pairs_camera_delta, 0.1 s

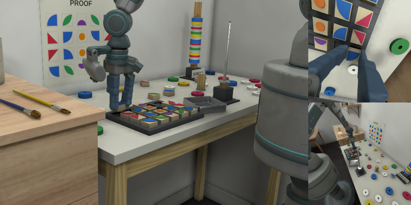R -118 9 1045, -7 95 31, -70 18 -70, 32. Base. Camera 348, 4 -96 -28

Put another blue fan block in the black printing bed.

position x=+0 y=+13 z=+4 rotation rx=+0.2 ry=+0.4 rz=+0.5 grip=-32 | base forward=+0 left=+0 turn_left=+0.0
